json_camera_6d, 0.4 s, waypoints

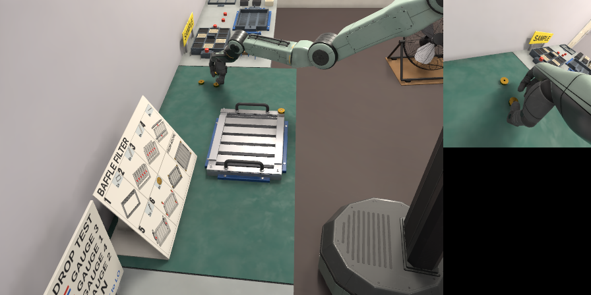R -24 -295 1723, -12 79 60, -37 -60 71, 17, tips 22 31 128, 23 82 129, 8 52 88, -13 48 79. Base. Camera 976, -6 -74 -67
{"arm": {"position": [-0.024, -0.295, 1.723], "rotation": [-0.920, 0.136, -0.367, -0.371, -0.602, 0.707], "gripper": 0.017, "thumb": [0.022, 0.031, 0.128], "index": [0.023, 0.082, 0.129], "middle": [0.008, 0.052, 0.088], "ring": [-0.013, 0.048, 0.079]}, "base": [0.000, 0.000, 0.000]}

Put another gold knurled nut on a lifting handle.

{"arm": {"position": [-0.024, -0.292, 1.725], "rotation": [-0.920, 0.133, -0.369, -0.370, -0.608, 0.703], "gripper": 0.022, "thumb": [0.022, 0.027, 0.128], "index": [0.022, 0.085, 0.130], "middle": [0.008, 0.052, 0.090], "ring": [-0.013, 0.048, 0.080]}, "base": [0.000, 0.000, 0.000]}
